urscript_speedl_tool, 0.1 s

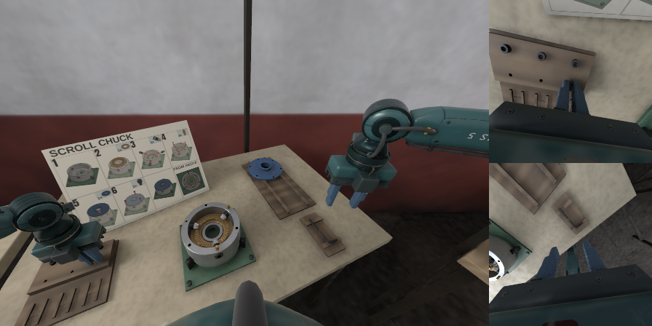R 240 320 269, 0 100 0, 99 0 -12, 46. L -412 482 205, 0 100 0, 93 0 37, 7. Base. Camera 522, 0 60 80, 100 0 0

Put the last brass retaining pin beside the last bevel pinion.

speedl(in_tool([0.000, 0.000, 0.000, 0.00, 0.00, 0.00]), a=5) # right
rq_move(147) # right
speedl(in_tool([0.002, 0.023, -0.070, 0.00, 0.00, 0.00]), a=5) # left
rq_move(255) # left
set_base([0.000, 0.000, 0.00])
